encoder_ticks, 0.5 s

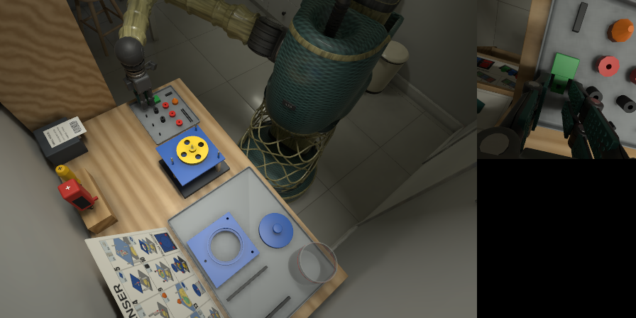R joints 120 84 71 125 99 97 -123, 535 -447 33, 0 0 -100, 27 96 0, 28. Torso joints 473. Camera 916 192 879, -42 -22 -88, -60 80 9
3408,3002,2855,3475,3169,3148,654,28,473

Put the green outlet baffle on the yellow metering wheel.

3408,3004,2854,3475,3168,3146,652,9,473
